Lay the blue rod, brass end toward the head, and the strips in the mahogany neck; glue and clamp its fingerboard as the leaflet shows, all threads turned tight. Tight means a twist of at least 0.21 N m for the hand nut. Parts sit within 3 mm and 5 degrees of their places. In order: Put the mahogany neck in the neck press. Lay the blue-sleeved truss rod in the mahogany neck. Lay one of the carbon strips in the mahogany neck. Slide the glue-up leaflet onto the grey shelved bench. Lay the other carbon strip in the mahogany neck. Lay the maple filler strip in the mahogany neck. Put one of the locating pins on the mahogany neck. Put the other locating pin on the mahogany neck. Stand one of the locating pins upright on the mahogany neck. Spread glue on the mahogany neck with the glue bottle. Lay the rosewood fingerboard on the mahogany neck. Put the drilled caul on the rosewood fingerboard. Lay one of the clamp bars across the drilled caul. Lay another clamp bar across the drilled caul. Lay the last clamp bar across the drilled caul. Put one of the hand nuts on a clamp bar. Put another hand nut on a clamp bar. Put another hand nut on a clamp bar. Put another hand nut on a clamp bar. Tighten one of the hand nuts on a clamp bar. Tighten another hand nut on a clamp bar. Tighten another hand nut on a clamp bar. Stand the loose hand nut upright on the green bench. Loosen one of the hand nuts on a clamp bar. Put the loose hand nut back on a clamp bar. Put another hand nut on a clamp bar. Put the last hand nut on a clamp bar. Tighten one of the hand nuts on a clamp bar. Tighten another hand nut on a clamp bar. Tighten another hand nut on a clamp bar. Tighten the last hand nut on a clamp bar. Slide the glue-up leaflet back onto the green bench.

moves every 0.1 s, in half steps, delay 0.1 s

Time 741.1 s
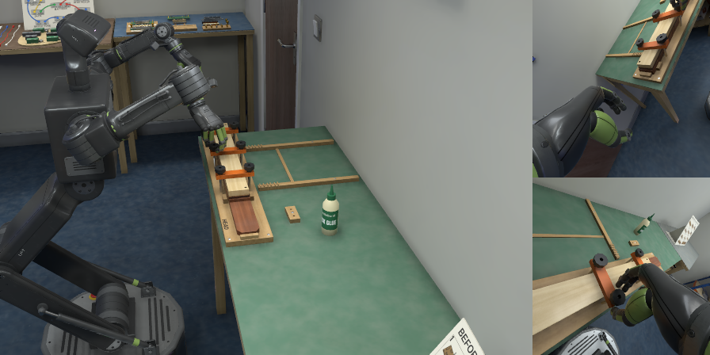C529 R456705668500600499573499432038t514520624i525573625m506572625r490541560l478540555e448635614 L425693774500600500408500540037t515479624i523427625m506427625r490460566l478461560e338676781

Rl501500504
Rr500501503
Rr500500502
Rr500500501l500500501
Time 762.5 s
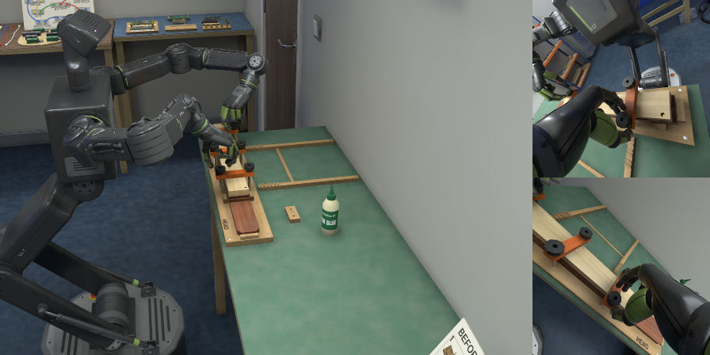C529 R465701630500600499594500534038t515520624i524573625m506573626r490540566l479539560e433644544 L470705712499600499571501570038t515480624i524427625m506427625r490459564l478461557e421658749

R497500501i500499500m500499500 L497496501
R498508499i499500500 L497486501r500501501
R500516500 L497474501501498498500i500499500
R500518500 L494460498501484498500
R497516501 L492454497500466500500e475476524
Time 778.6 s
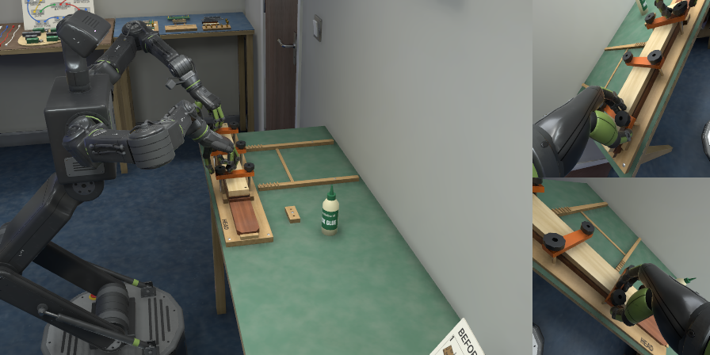C529 R465705630500600499594501534037t515520624i524573625m506572625r490540566l479539560e434646545 L448706708499600500405499531037t515479624i524427626m506427625r490460566l478461559e380644776

L501496498500406500500
L501498498500396500500e583448429
L498498499500388500500
L500498500500384500500e585460407
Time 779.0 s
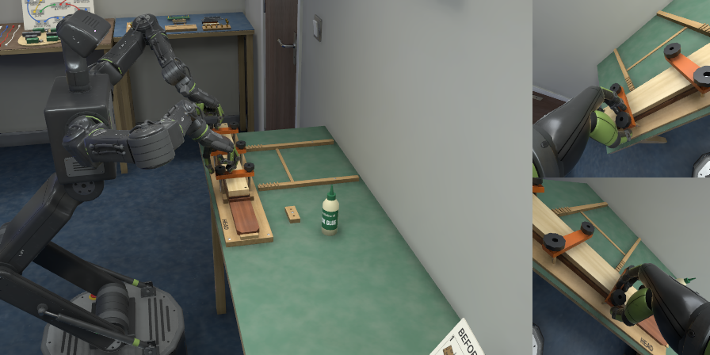C529 R465705630500600499594500534037t515520624i524573625m506572625r490540566l479539560e434646545 L449706708499600500407499463037t515479624i524427626m506427625r490460566l478461559e394635765

L498498499502382501500
L497500501502380501500t500498500i500503500m500502500e567488417
L496500500501380503500t500495500i500506500m500505500e551490423
L496500500501382503500e535486433
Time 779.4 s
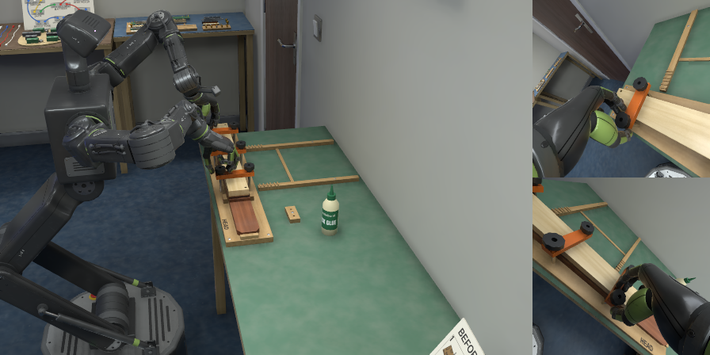C529 R465706629500600499594501534037t515520624i524573625m506572625r490540566l479539560e434646545 L449705708500600500468500405037t515479624i524428626m506428625r490460566l478461559e410630747

L496498500500416500500t500496500i500506500m500505500
L497498501t500496500m500502500
L497500501499528502500i499501500m500500499
L497500501499582502500i499503499m500502499
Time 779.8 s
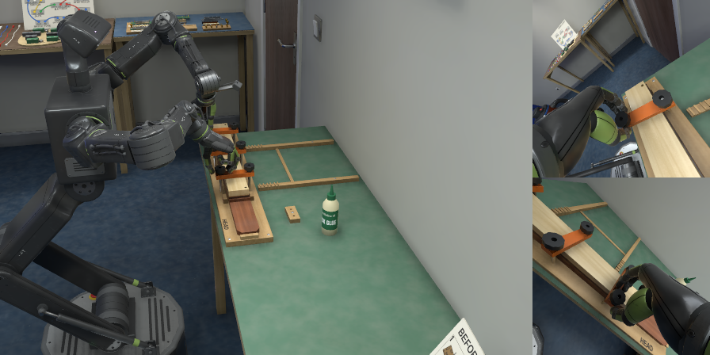C529 R465705629500600499594501534037t515520624i524573625m506572625r490540566l479539560e434646545 L449705708500600500527500404027t515474624i524434626m506432626r490460566l478461559e415628738

L497498501500610500500t501492498i499506498m500505498r500500498l501500499
L497498501500618500500t500487497i499509498m500508498r500500497l501500497
L496498500500618500500t498486496i499508498r500500497
L497498501498618499500t497487496r500500497l501500497
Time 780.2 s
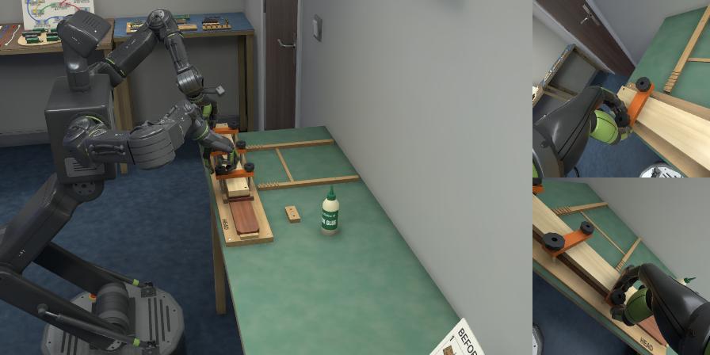C529 R465705629500600500594500534037t515520624i524573625m506572625r490540566l479539560e433646545 L449706708498600500457500410025t518473624i524435625m506433625r490460564l479461558e408628748

L497498501500616500500t495488496i499508498r500500497e419538595
L494498501500612500500t492489497i499506498r500500497l500499498
L495498504498604499500r500500497l500500498e414546573
L497498505498594499500
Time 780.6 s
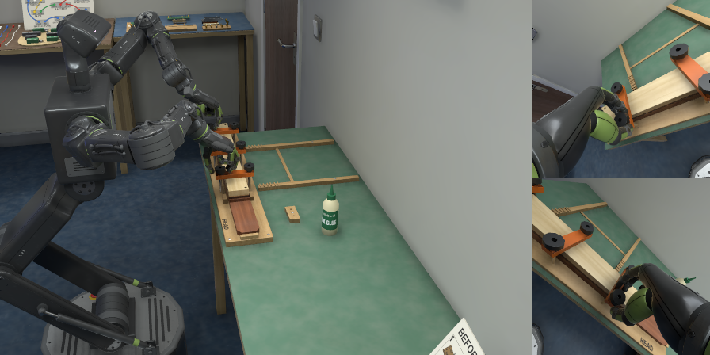C529 R465705629500600500594500534037t515520624i524573625m506572625r490540566l479539560e434646545 L449706707499600501404499474022t519472624i524436625m506433625r490460561l479461555e392635766

L497498505500586500500t493489497i500504499r500499497l500499498
L498498506498580499500
L500498507498576499500
L501498506498574499500t492489496r500499499l500499499e493544515
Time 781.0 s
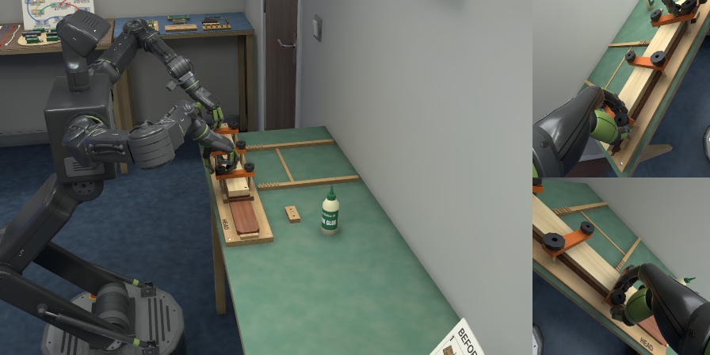C529 R465705629500600499594500534037t515520624i524573625m506572625r490540566l479539560e434646545 L448706707499600501408499539023t518472624i524437625m506433625r490459558l479460552e379644776

L502498504500576500500e508556514
L503498507499580502500e521560508
L504498505499584502500r499499499
L504498505499594502500
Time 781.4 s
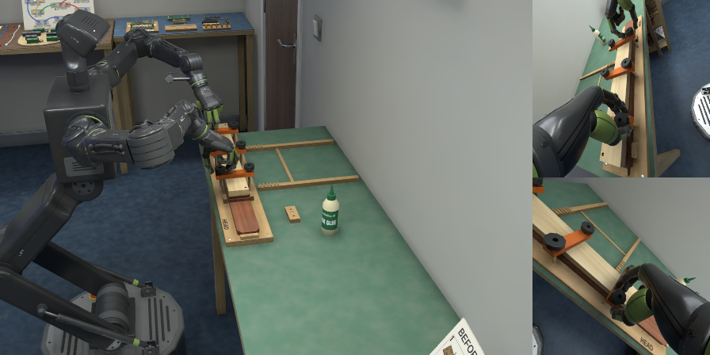C529 R465705630500600499594500534037t515520624i524573625m506572625r490540566l479539560e434646545 L448706707500600501444499583023t517472624i524437625m506433625r490459557l478459551e380654778

L505498503499604502500
L506498502499612502500e585512459
L506498502499616502500
L506498499499620502500e592502437
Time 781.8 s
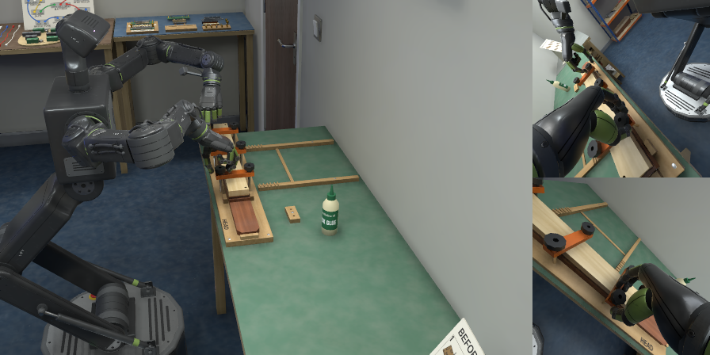C529 R465705630500600499594500534037t515520624i524573625m506572625r490540566l479539560e434646545 L447705708501600500515500599023t517472624i524437625m506432625r490458556l478459551e394659773

L505498496499620502500t494490497r500499499
L505496496502618501500t497495499i499502500m500504499r500499500e578498429
L504498493502618501500t500501500i500499500m500499500r500501500e565474427
L503498492502588501500t500502500i500498500m500498500r500501500e544462442
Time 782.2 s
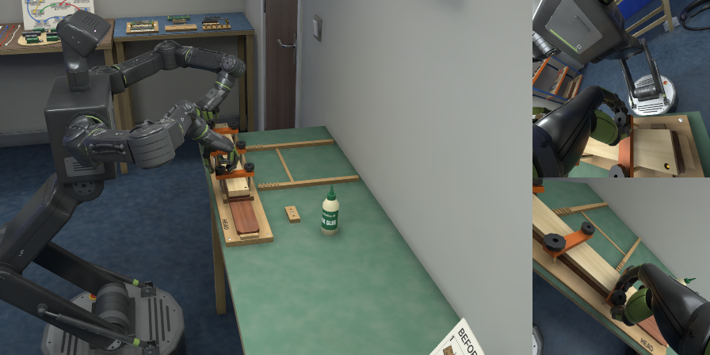C529 R465705630500600499594500534037t515520624i524573625m506572625r490540566l479539560e434646545 L448705709501600499586500551023t517472624i524436625m506432625r490457556l478459551e411659760

L499498494502542501500t499504500i500497500m500496500e518476471
Lt499504500i500498499m500495500
Lm500497500
Lt500501500
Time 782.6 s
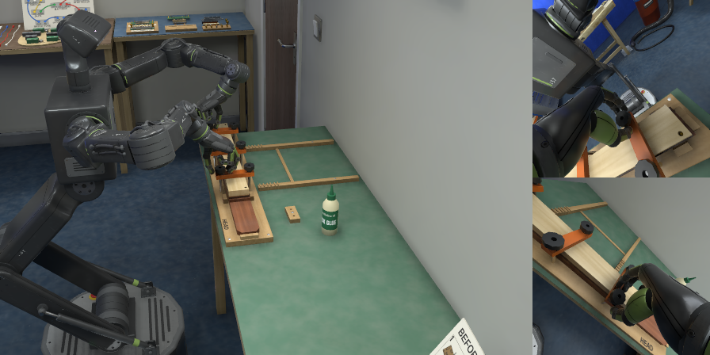C529 R465706629500600499594501534037t515520624i524573625m506572625r490540566l479539560e434646545 L449705707500600499599500513032t517476624i525431625m506428625r490458556l478459551e417654753

Li500497500r500501502l500501501
Lt499501500r500501504l501503503
L497496501i499497501l501502505
Lr500500506
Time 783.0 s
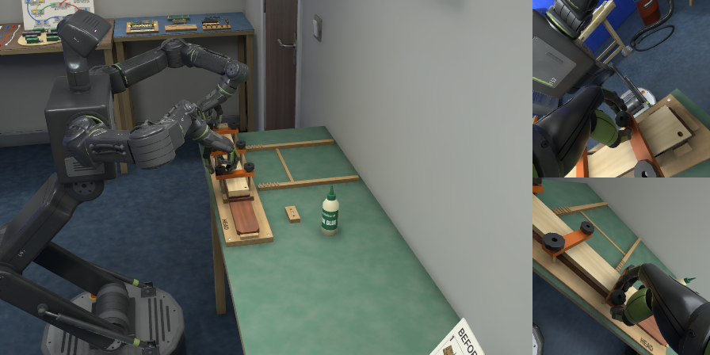C529 R465705629500600499594500534037t515520624i524573625m506572625r490540566l479539560e434646545 L449705708500600499599500513035t517478624i525429625m506427625r490459558l478460552e417654753

L496498502t499501500l500500503
Lr500500504
Ll500500502
L498498499500488500500r500500502
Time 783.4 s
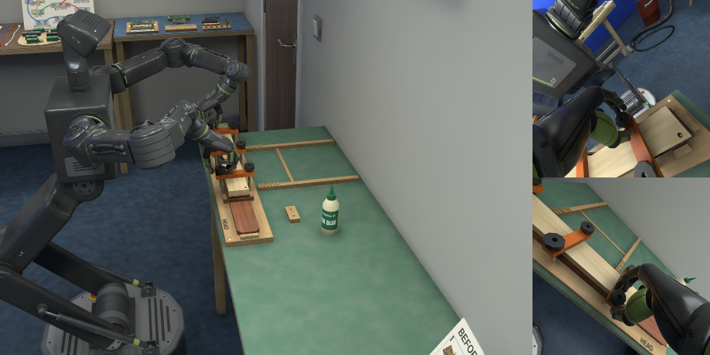C529 R465705630500600499594500534037t515520624i524573625m506572625r490540566l479539560e434646545 L448705708500600499599500513037t516479624i524427626m506427625r490460564l479461557e417654753

L497498501500446500500l501500502
L497498501500404500500e457502549
L496498502498386499500l500500501
L496498502498382499500e424500568
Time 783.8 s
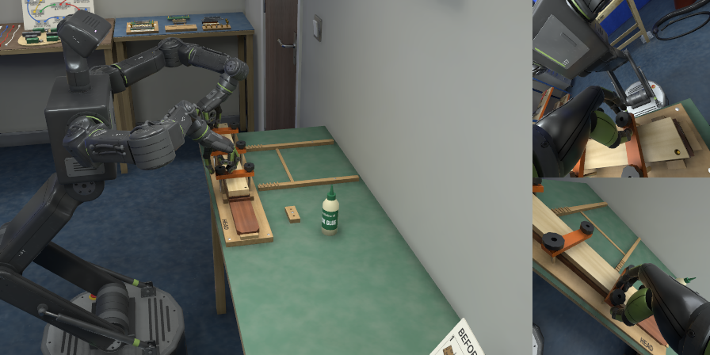C529 R465705629500600499594501534037t515520624i524573625m506572625r490540566l479539560e434646545 L449705708500600500587500549037t515479624i524427626m506427625r490460566l479461559e412655759

L497496501498380499500
L498496499498382499500e409490558
L497498501498386499500
L498496499498390499500
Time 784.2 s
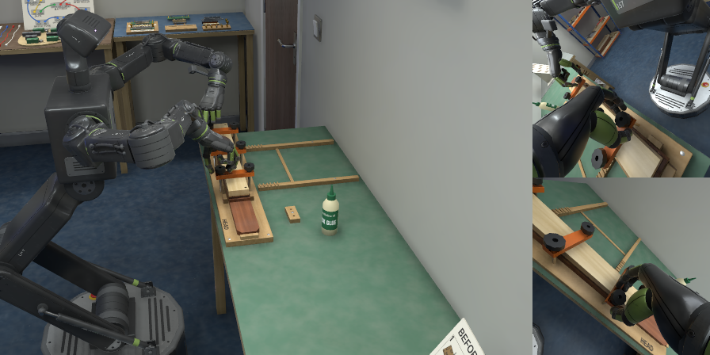C529 R465705630500600499594501534037t515520624i524573625m506572625r490540566l479539560e434646545 L448706708500600500519500598037t515479624i524427626m506427625r490460566l478461560e395654772

L498496499498402499500e436482523
L497496498498416499500e451466510
L498496496499424497500
L498496496499426497500
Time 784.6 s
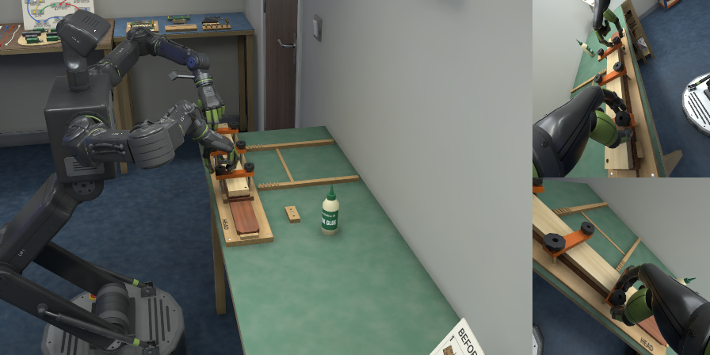C529 R465705630500600499594500534037t515520624i524573625m506572625r490540566l479539560e434646545 L448706708499600500448499586037t515479624i524427626m506427625r490460566l478461560e381649777

L498498499500428500500
L498498499500428500500e504484493
L498498499500426500500
L499498497500420500500
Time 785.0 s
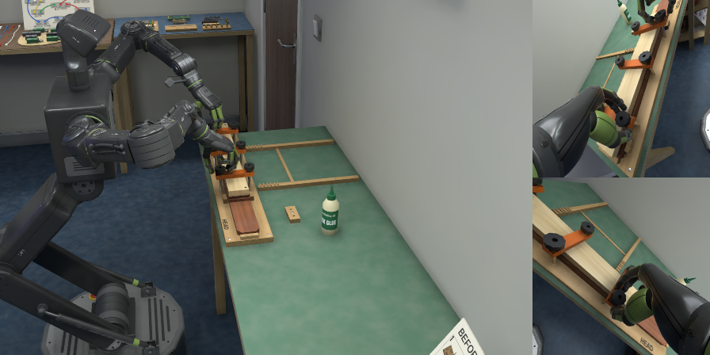C529 R465705630500600499594501534037t515520624i524573625m506572625r490540566l479539560e434646545 L448706708499600501412499547037t515479624i524427626m506427625r490460566l478461560e378644776

L501496498500418500500
L501496498500412500500e561454451
L499498497500400500500
L498498499501392498500e587448415
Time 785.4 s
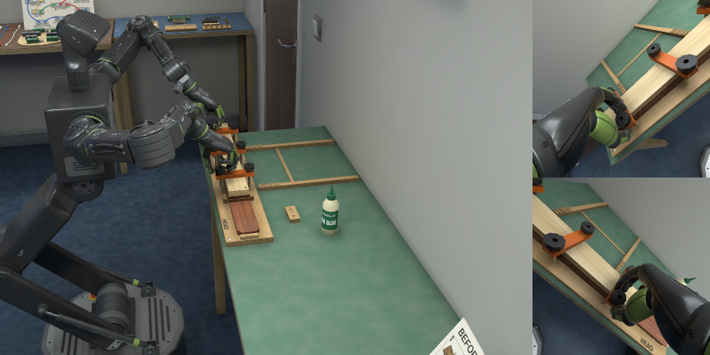C529 R465705630500600499594501534037t515520624i524573625m506572625r490540566l479539560e434646545 L448706708499600500401499488037t515479624i524427626m506427625r490460566l478461560e387637770

L500498500501386498500
L500498500502382501500e579470405
L498500499501380503500
L496498500499380502500t500496501i500506500m500505500e556496426
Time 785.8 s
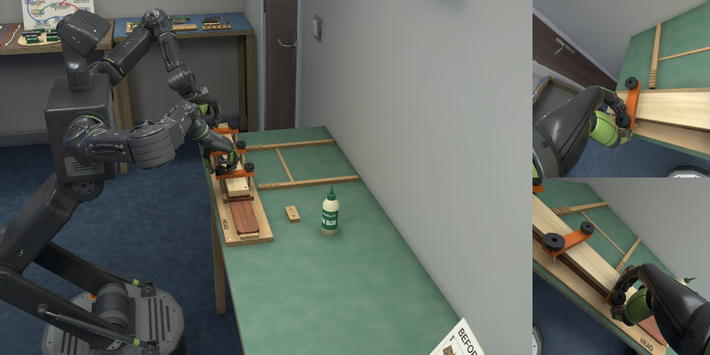C529 R465706630500600499594501534037t515520624i524573625m506572625r490540566l479539560e434646545 L449706708500600500442500418037t515479624i524427626m506427625r490460566l478461560e405629752

L496500500499382502500e544500438
L497500501501404503500t500496500i500507500m500505500e527490446
L497500501500450500500t500495500i500505500m500505500
L497496501500508500500t500497499i499502499m500501499
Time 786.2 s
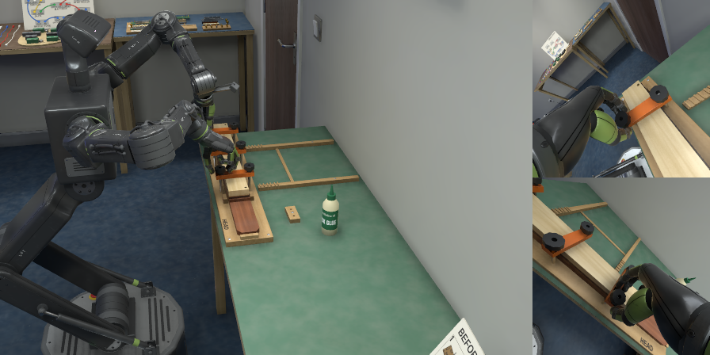C529 R465706629500600499594501534037t515520624i524573625m506572625r490540566l479539560e434646545 L449706708499600500521500402028t515475625i524433626m506431625r490460566l478461560e414627738

L496498500500566500500t500492498i499504498m500503498r500500498l501500499
L496498500500604500500t500487497i499507498m500505498r500500497l501500497
L496498500500618500500t499486496i499509498m500506498
L497498501499620502500r500500497l501500497
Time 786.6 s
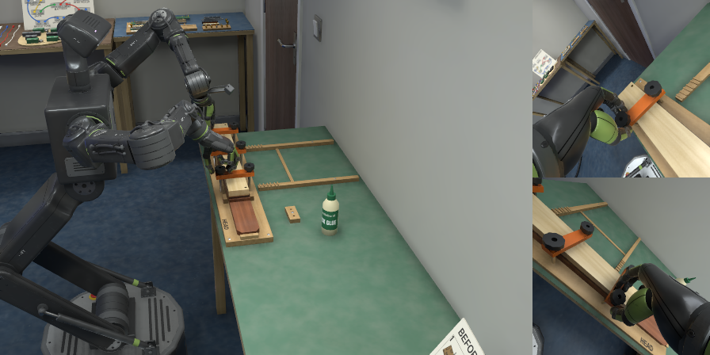C529 R465705629500600499594500534037t515520624i524573625m506572625r490540566l479539560e434646545 L449706708499600500484500401025t518473624i524434625m506433625r490460564l479461558e411626742

L496498502499620502500t496488497m500506498r500500497l501499497
L496498502500618500500t495488497e420534596
L496498502499614497500r500500497l500500498
L494498501498608499500i499507498l500500498e413550582
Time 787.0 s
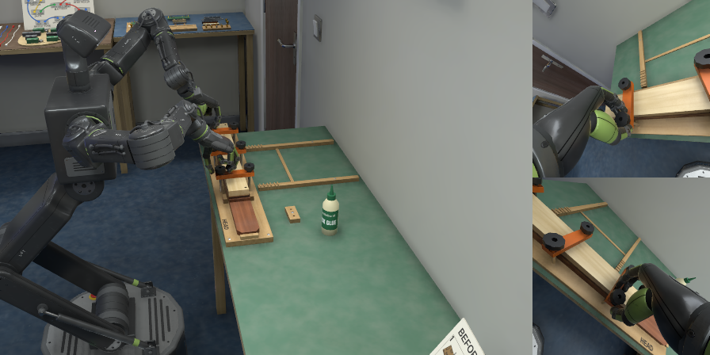C529 R465705629500600500594500534037t515520624i524573625m506572625r490540566l479539560e434646545 L449706708498600500414499449024t519473624i524435625m506433625r490460561l479460555e397630760

L496498502500596500500
L496498502500588500500t495487496r500499498l500499498
L498498503498582499500
L499498502498578499500
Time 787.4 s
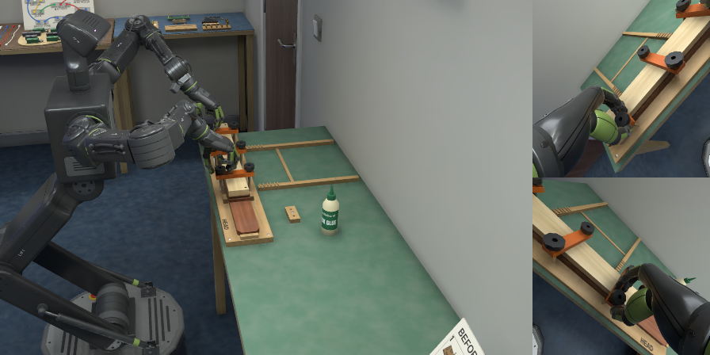C529 R465705630500600499594500534037t515520624i524573625m506572625r490540566l479539560e434646545 L448706707499600501402498519024t518472624i524434625m506433625r490460558l479460552e382640773

L499498502498576499500t494488496r499499499l500499499e485542519
L499498502498576499500e501560517
L501498503498580499500e516568512
L501498503498584499500r500499499l500499500e528560504
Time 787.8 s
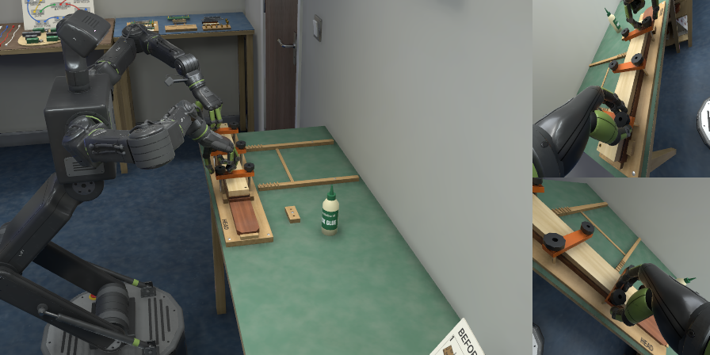C529 R465705630500600499594500534037t515520624i524573625m506572625r490540566l479539560e434646545 L448706707499600501427499568024t517473624i524435625m506433625r490458557l478459551e379649778

L501498503500590500500
L502498501500602500500
L502498501500612500500
L500498500499616502500e590506451
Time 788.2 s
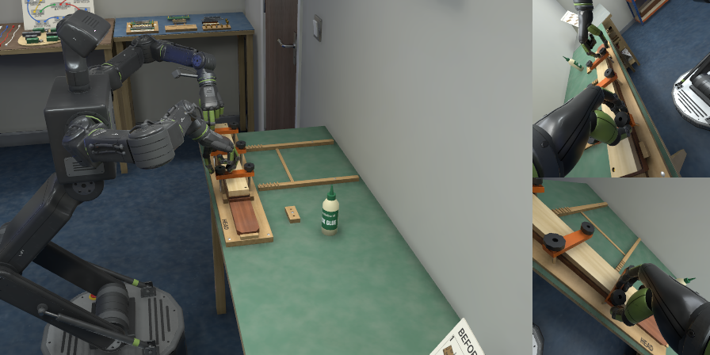C529 R465705630500600499594500534037t515520624i524573625m506572625r490540566l479539560e434646545 L448706708500600501486499599024t517473624i524435625m506433625r490458556l478458551e388658776

L500498500499620502500
L501498498500620500500
L499498497500620500500t496492498i500504499m501504499e583498429
L499498497502622501500t500498500i500501500m500501500e568484429
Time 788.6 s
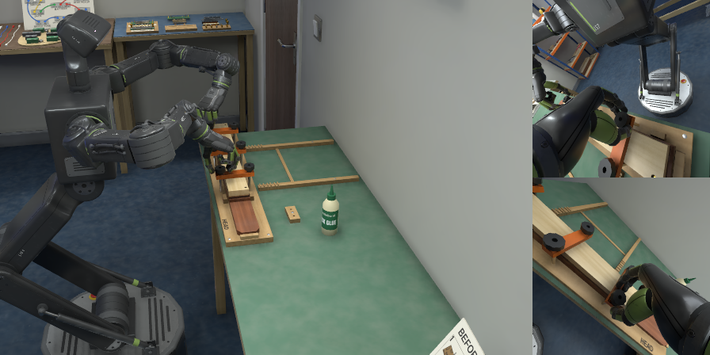C529 R465705630500600499594501534037t515520624i524573625m506572625r490540566l479539560e434646545 L448705708501600499566500575024t516473624i524434625m505433625r490458556l478458551e406660765

L498498499502606501500t501501500i500499500m500498500e552466436
L498498499501562503500t500503500i500497500m500496500
Lt499504500i500496500m500495500
Lm500497500
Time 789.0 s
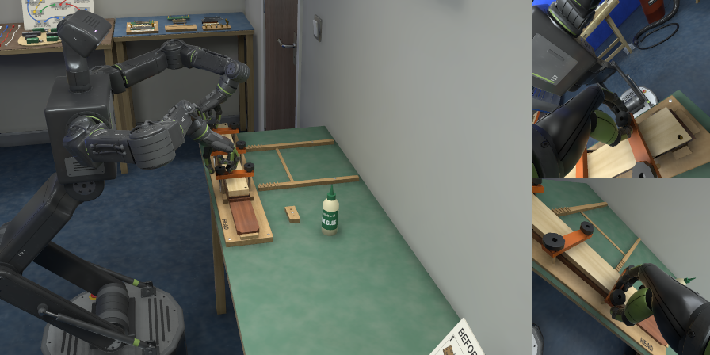C529 R465705629500600499594500534037t515520624i524573625m506572625r490540566l479539560e434646545 L449705708500600499599500515029t517475624i524432626m506432625r490458556l478458551e417656754

Li500497500r500501502l500501501
L497498501500486500500t499501500m500499500l501502503e494494506
L497498501501442498500r500502506l501502506
R497498501498500499500 L496498502501402498500t499501500r500501504l500501504e452500553
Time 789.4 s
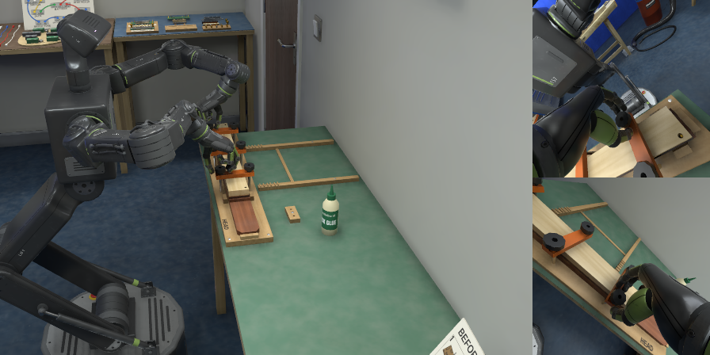C529 R465705630500600499594501534037t515520624i524573625m506572625r490540566l479539560e434646545 L449706708499600499599501517035t517479624i524428626m506428625r490458558l478459552e417655754

L496498502498386499500i499499500
L498496503498382499500r500500502l500500502e421498569
L497496501498380499500t499500500
L497498501498380499500r500500502e409494558
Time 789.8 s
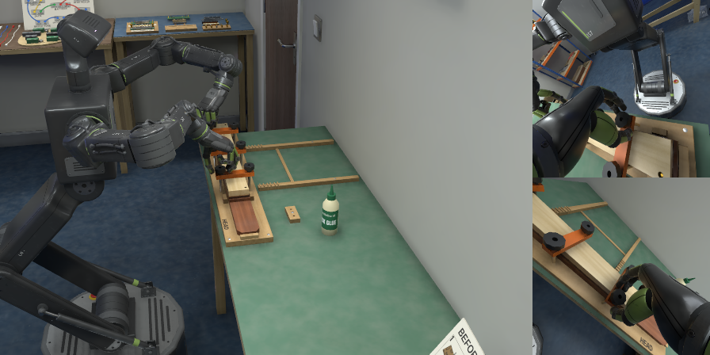C529 R465705630500600499594500534037t515520624i524573625m506572625r490540566l479539560e434646545 L448706708500600500558500582037t516479624i524427626m506428625r490460562l478460557e404655766

L497498501498384499500r500500502l501500501
L498496499498390499500r500500502l501500501
L498496496498404499500r500500502e437474522
L498496496499414497500l500501501
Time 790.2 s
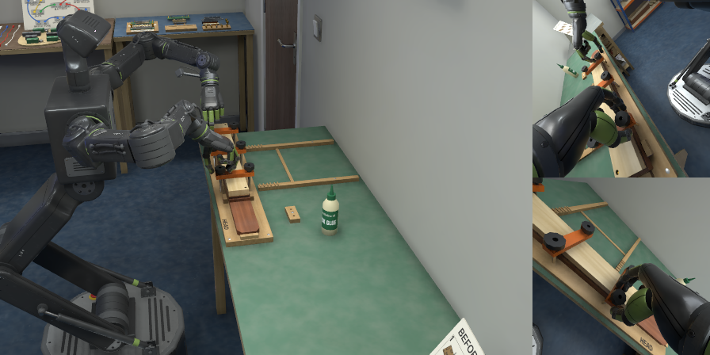C529 R465705630500600499594500534037t515520624i524573625m506572625r490540566l479539560e434646545 L448706708499600501476499597037t515479624i523427626m506428625r490460565l479460558e386654776

L498496499499420497500e466468502
L498498499498424499500
L497498498498426499500
R498496499 L497498498500426500500e510496495
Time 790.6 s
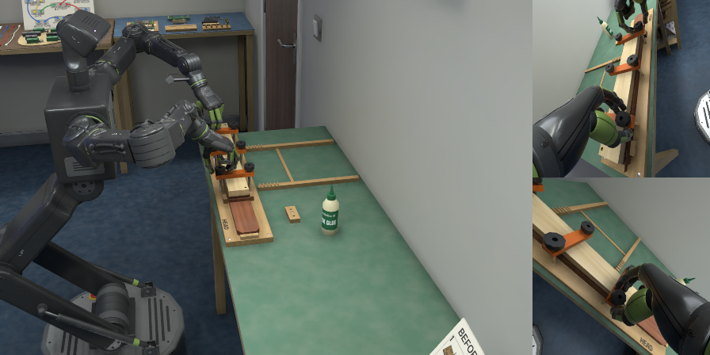C529 R465705630500600499594500534037t515520624i524573625m506572625r490540566l479539560e434646545 L448706708500600500425500566037t515479624i523427626m506428625r490460566l478461560e378647777

L499498497500420500500e531518496
L501498498500414500500e551526490
L501498498500410500500e570524478
L501498498500400500500
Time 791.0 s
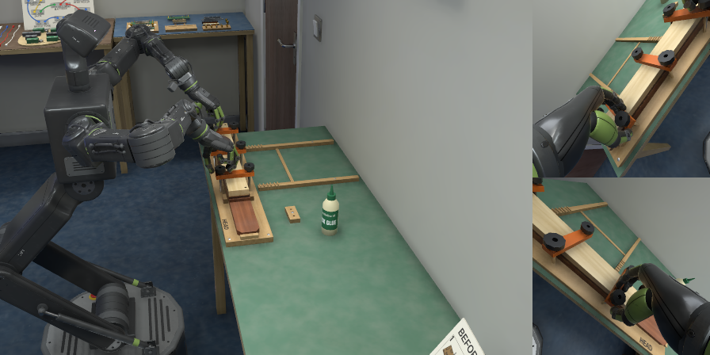C529 R465705630500600499594500534037t515520624i524573625m506572625r490540566l479539560e434646545 L448706708499600500401499513037t515479624i523427626m506428625r490460566l478461560e383649776

Rt500506501i500495500m500495500 L501498498500390500500t500495500i500506500m501504501
Rt500509501 L498496499503386499500
Rt500504500i500495500m500495500 L498498499502394501500t500495500i500506500m500505500e581456416
Rt500500499i500495500m500495500 L498498499502434501500t500496500i500505500m500506500
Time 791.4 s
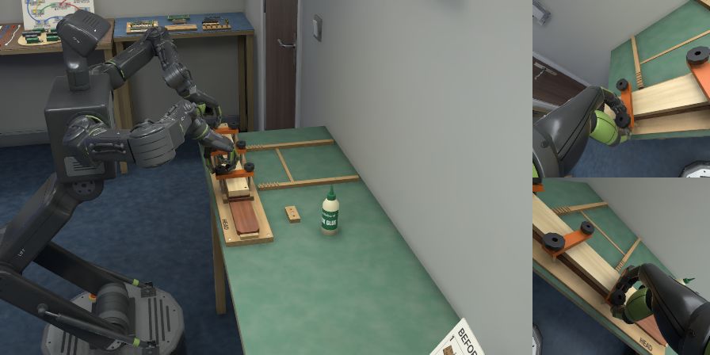C529 R465705630500600499594500534030t515524625i524569625m506569626r490540566l479539560e434646545 L448706708500600499421499439030t515476624i523431626m506431626r490460566l478461560e403647764

R498498499500502500500t501506498i499498499m500498499l500500499 L497498501502488501500t500499500i500502500m500501500
R497498501500508500500t501512497i499496499m500497498r500500497l500500497 L496500502502550501500t501494499i500503499m500503499r500500499l500500499e465504532
R496498502500516500500l501500497 L494498501499596502500t501489497i499506498m500506497r500500497l501500497
R498496503500520500500r500500497 L494498501500612500500t501485496i499507498m500507497
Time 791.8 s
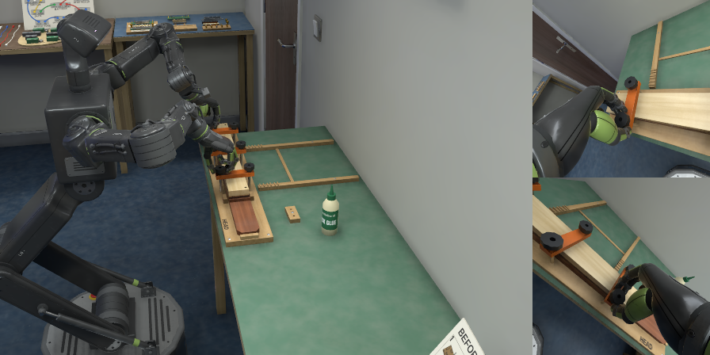C529 R465705629500600499595501532026t515526624i524567625m506565625r490540565l478539559e434646545 L449706708499600500429500430027t516475625i524434626m506432626r490460566l478461559e405643761

R498496503500518500500i499495499m500497499r500500497l501501498 L497498501500612500500t499487496m500507497r500500497l501499497
R499498502500516500500t503511498m500496499l500500498 L497498501500604500500t496488497i499508498r500500497l501499497
R500498500500516500500t504512497i499494498m500495498r500500497l500500498 L497498501498596499500t493489497
R500496500500516500500t505514497m500494498r500500497l500500498 L497498501498590499500r500500497l500500498
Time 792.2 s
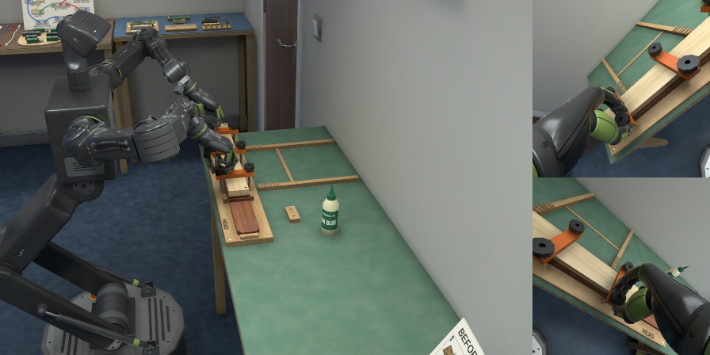C529 R465705629500600499598501519025t513527624i524567625m506566625r490540561l479540555e436644549 L448706707498600501400498503023t520472624i524434626m506433625r490460562l479460555e387651775

R499498502500514500500l500501498 L499498502498586499500t493489497l500500498
R499498502500514500500r500501497l500501498 L499498502498582499500t492489497r500499497l500500498
R499496502500514500500 L499496502498582499500
R499496502500514500500 L499498502498584499500e517528499
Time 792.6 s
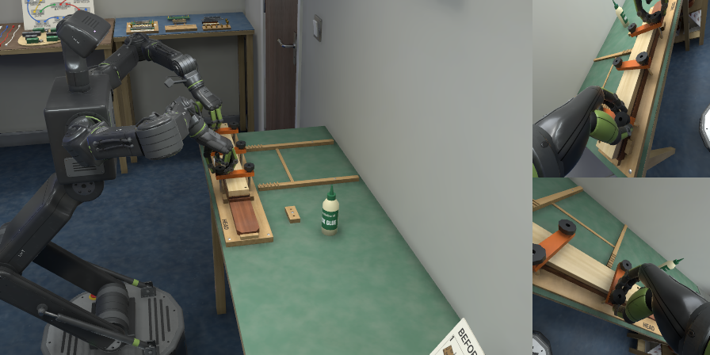C529 R465705629499600499600501508024t512527624i524566625m506565624r490540558l479541553e438643551 L448706707500600501421499562023t520472624i523434625m506433625r490460559l479460553e379657779

R499498502498516499500t507514497r500501499l500501499 L501498503500586500500t492489496r500499498l500499499e538550493
R499498502499516497500 L501498503499596502500e559552481
R499498502500518500500t508513497m500496498 L501498503499608502500t495490497i500506498
R499498502500516500500t504506499i499497499m500498499 L500496500497586501500t496495499i500503499m500503499r499500500
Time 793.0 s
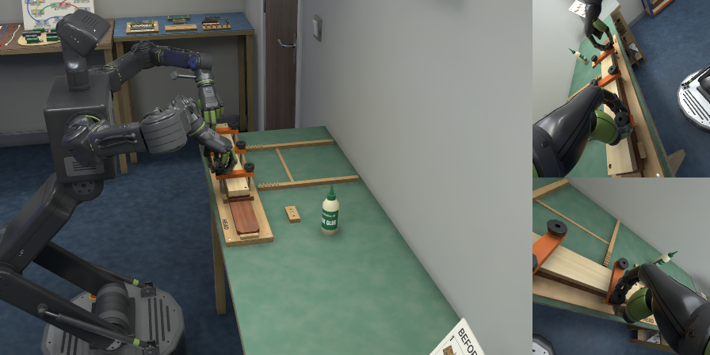C529 R465705629500600498600500497023t511527624i524567625m506565624r490541557l478542552e440642555 L448706708500600501475499597024t518472624i524435625m506433625r490458557l479459551e386665777

Rt500499500i499500500m500501500r500499500l500499501 L501496498499544502500t500501500i499500500m500501500r500501501l500501501
Rt501498500i500503500m500503500 Lt498502500i499497500m500497500
Rt502497500i500504500m500504500 Lt499503500i500496500m500495500
Li500497500m500496500
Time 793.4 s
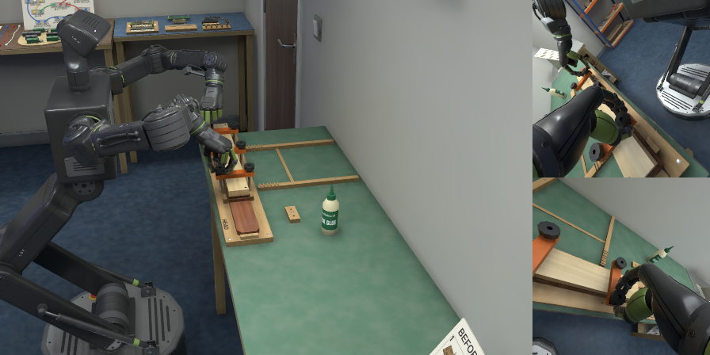C529 R465705629500600498600500490027t510525624i524568625m506566624r490541557l478541552e441641557 L448706708501600500514500599027t519475624i523433626m506432625r490459557l478460552e395668774

Ri500501500 Lt500502500m500499500
Rt500499500i500499500 Lt498501500i500498500r500500503l501500502
Lt497501500l500499504
R498498499 Lr499499505l500501505
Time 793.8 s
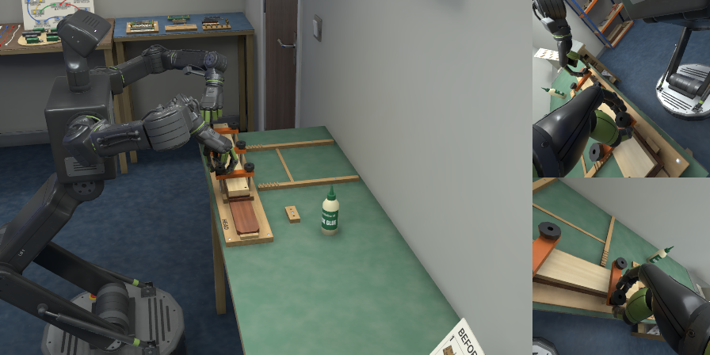C529 R465705630500600498600500490031t512523624i524570625m506569624r490541557l478541552e441641557 L448705708500600500514500599032t519477624i523430625m506429625r490459558l478460553e395667773

Rt501499500i500501500m500501500r500500503l501499502 Lt498501500m501500500r500500505l500501503
Rt502499501m500502501r500499504l501499504 Lr500501504l501501503
Rt503500500r500500507l500499503 Lr500501503
Ri500501501l500500502
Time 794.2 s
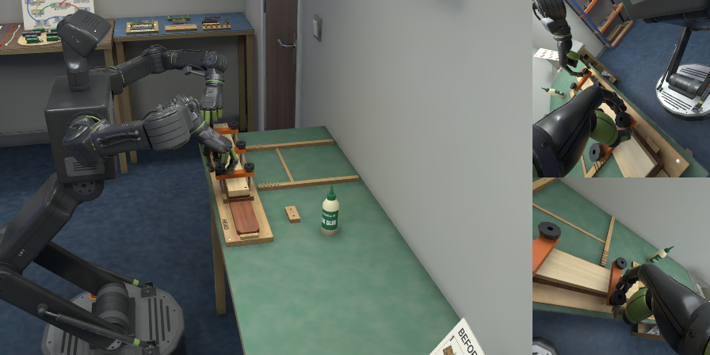C529 R465705630500600498600500490033t512522624i524570625m506570624r490540559l479540554e441641557 L448705708500600500514500599034t516477624i524429625m506429625r490460564l478461558e395667773

R498498496l500500502 Ll500500501
Rt501500500r500500502e497494498 L499498497
Rl500500502
hold
